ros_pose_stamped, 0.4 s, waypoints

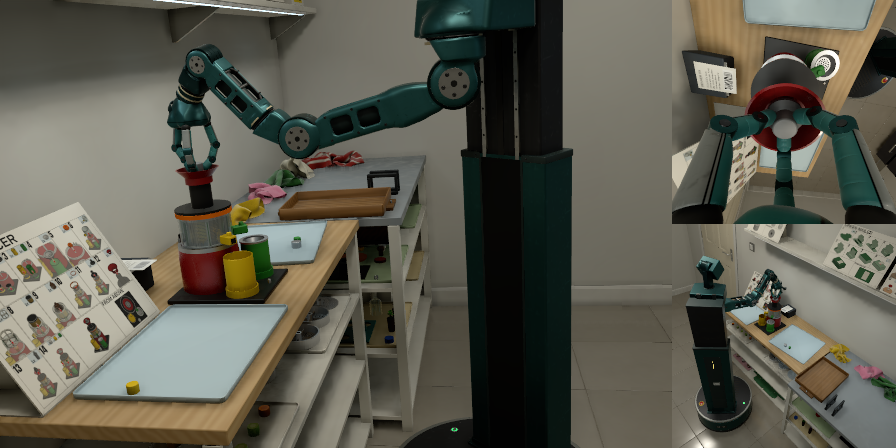R 458 -459 1084, 1 0 -100, -33 94 0, 23, tips 0 -19 152, 18 11 152, -17 10 152. Base. Camera 1124 919 1320, -59 -77 -26, -77 63 -9
pose: {position: {x: 0.4579, y: -0.4591, z: 1.0839}, orientation: {x: -0.169, y: 0.986, z: 0.001, w: 0.003}}
gripper: {position: 0.0233}
thumb: {thumb_x: 0.0000, thumb_y: -0.0193, thumb_z: 0.1516}
index: {index_x: 0.0182, index_y: 0.0105, index_z: 0.1517}
middle: {middle_x: -0.0170, middle_y: 0.0098, middle_z: 0.1518}
base: {forward: 0.0000, left: 0.0000, turn_left: 0.000}

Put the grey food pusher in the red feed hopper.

pose: {position: {x: 0.4578, y: -0.4592, z: 1.0839}, orientation: {x: -0.177, y: 0.984, z: -0.001, w: 0.002}}
gripper: {position: 0.0348}
thumb: {thumb_x: 0.0000, thumb_y: -0.0254, thumb_z: 0.1518}
index: {index_x: 0.0224, index_y: 0.0130, index_z: 0.1521}
middle: {middle_x: -0.0213, middle_y: 0.0123, middle_z: 0.1523}
base: {forward: -0.0007, left: 0.0000, turn_left: 0.000}
